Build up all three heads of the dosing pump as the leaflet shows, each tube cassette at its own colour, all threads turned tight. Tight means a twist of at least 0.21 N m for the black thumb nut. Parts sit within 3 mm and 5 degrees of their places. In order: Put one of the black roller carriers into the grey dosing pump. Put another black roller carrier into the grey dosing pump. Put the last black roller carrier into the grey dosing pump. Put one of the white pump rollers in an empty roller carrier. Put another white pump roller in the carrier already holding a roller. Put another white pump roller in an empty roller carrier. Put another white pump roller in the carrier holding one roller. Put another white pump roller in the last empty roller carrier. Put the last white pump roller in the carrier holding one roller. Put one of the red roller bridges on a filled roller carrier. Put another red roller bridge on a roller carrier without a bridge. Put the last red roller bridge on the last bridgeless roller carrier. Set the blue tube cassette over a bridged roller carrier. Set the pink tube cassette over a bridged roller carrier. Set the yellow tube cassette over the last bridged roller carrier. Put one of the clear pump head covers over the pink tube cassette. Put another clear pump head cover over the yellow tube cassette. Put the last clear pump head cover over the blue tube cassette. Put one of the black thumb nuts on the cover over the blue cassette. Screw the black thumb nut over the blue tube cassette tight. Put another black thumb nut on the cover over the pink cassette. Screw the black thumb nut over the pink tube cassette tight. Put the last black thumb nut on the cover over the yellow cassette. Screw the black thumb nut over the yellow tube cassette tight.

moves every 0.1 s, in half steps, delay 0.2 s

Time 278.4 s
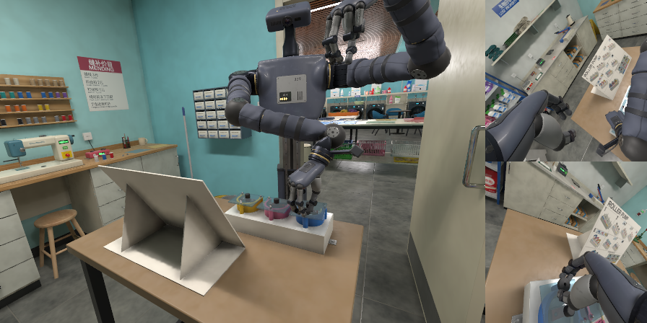C515 R538577394499600500405499469020t514529624i525563626m507566625r490543556l478542551e497509445 L555480383500600500587500549025t515473624i524433625m506434625r490460566l479461559e632481421

Rt499496500i499502500m500502500
Rt499495500i499503500m500503500
Rt501493500i499509499m499507500r500500503l500499504
Rt501495500i499509499r500499504l500499503
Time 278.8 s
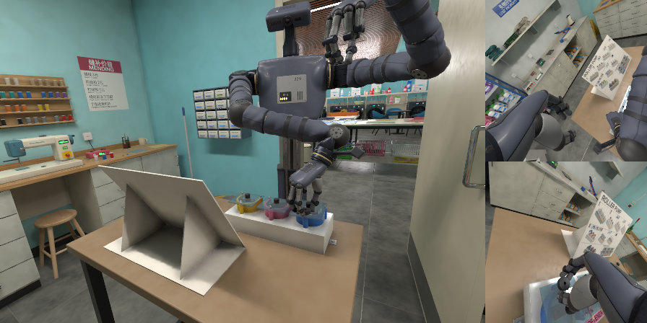C515 R539577394500600500405500469027t513525625i524566626m507569626r490543556l478542551e498510445 L555480383500600500587500549025t515473624i524433625m506434625r490460566l479461559e632481421

Rt502497500m500502500r500498507l501498506
Rt501500500i500501500r500499504l500499503
Ri500498501r500501503l500500503
R492500498500502500500r500500502l500500502
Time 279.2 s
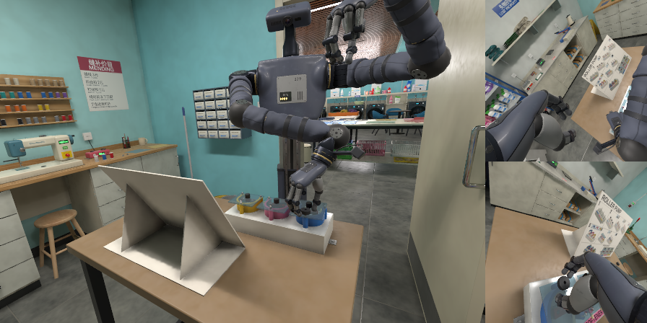C515 R539577395500600500405500469038t514521625i523574625m506573626r490541563l478540557e498510445 L555480383500600500587500549025t515473624i524433625m506434625r490460566l479461559e632481421

R485502492500504500500i500498500r500500502
R482502476
R480500463r500500501l501500501
R466500471r500499501
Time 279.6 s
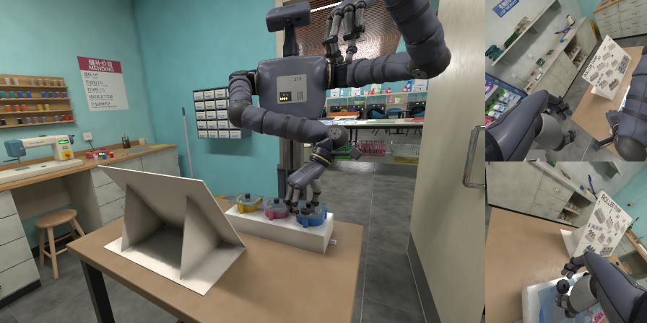C515 R536577392500600500404500471039t513518625i523572625m507573626r490541564l478540558e497509445 L555480383500600500587500549025t515473624i524433625m506434625r490460566l479461559e632481421

R452500492t502505499
R456502519t500508499r500499501
R470502541t496510499
R500502550t492508499
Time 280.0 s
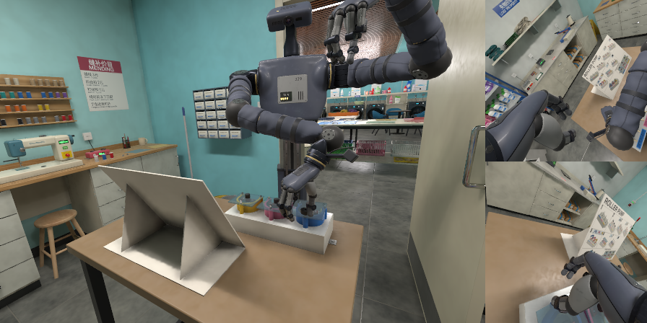C515 R530577390500600499404500471041t524517625i523572625m507573626r490540566l479540559e492509445 L556480383500600500587500550025t515473624i524433625m506434625r490460566l479461559e632481421

R525502546t485506500
R548502522t485496501
R553502489t489489502
R534502461t495486502 L510502497
